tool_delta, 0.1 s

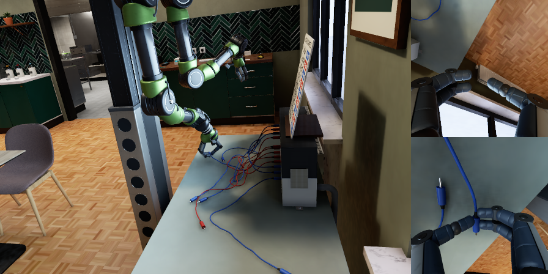R -56 653 1405, -11 99 8, -93 -7 -35, 4, tips 0 -16 126, 12 5 130, -12 5 130. L 178 359 1756, 15 99 2, -27 2 96, 24, tips 0 21 130, 12 -20 130, -12 -20 130. Base. Camera 679, -4 36 93, 99 11 0

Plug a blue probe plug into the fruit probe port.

R522510483501499514496t500510495i500492495m500490494 L500500500500500500501t500500500i500501500m500500500 B500500500
